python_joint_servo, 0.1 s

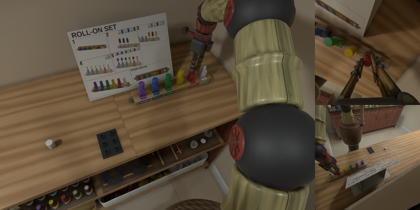R joints -16 43 23 61 0 54 120, 738 206 101, -1 0 -100, 97 -24 -1, 25. Torso joints 302. Base. Camera 11 172 796, 55 14 -82, 33 -94 6
arm.servo_j([-0.280, 0.744, 0.396, 1.060, 0.006, 0.940, 2.094])
arm.gripper.move(0.025)
torso.move(0.302)
base.move(0.000, 0.000, 0.000)

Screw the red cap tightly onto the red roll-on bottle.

arm.servo_j([-0.282, 0.742, 0.397, 1.062, 0.001, 0.938, 2.103])
arm.gripper.move(0.039)
